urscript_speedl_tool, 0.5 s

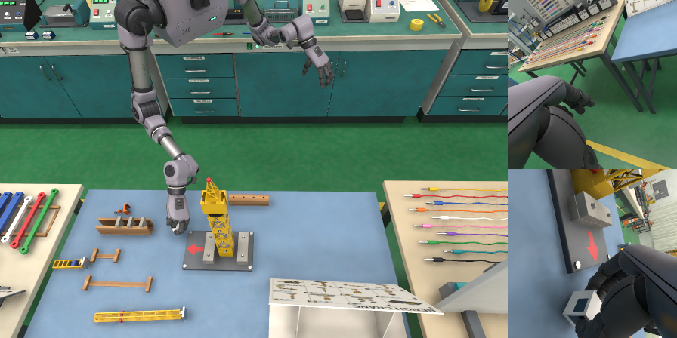R -335 1049 555, -43 87 -24, 49 0 -87, 29, tips 15 24 124, 22 67 125, 5 67 125, -11 40 60, -27 38 55. L 230 833 1146, 0 100 0, -67 0 74, 96, tips 15 12 123, 26 -105 124, 5 -106 125, -16 -106 122, -40 -102 103. Base. Camera 1802, -3 79 62, 100 4 0

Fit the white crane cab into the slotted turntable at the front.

speedl(in_tool([-0.051, 0.023, -0.175, -0.17, -0.02, -0.28]), a=5) # right
rq_move(217) # right
set_thumb([0.000, 0.000, 0.000]) # right
set_index([0.000, 0.000, 0.000]) # right
set_middle([0.000, 0.000, 0.000]) # right
set_ring([0.000, 0.002, -0.003]) # right
set_little([0.000, 0.004, -0.006]) # right
speedl(in_tool([0.000, 0.000, 0.000, 0.00, 0.00, 0.00]), a=5) # left
rq_move(0) # left
set_thumb([0.000, 0.000, 0.000]) # left
set_index([0.000, 0.000, 0.000]) # left
set_middle([0.000, 0.000, 0.000]) # left
set_ring([0.000, 0.000, 0.000]) # left
set_little([0.000, 0.000, 0.000]) # left
set_base([0.000, 0.000, 0.000])
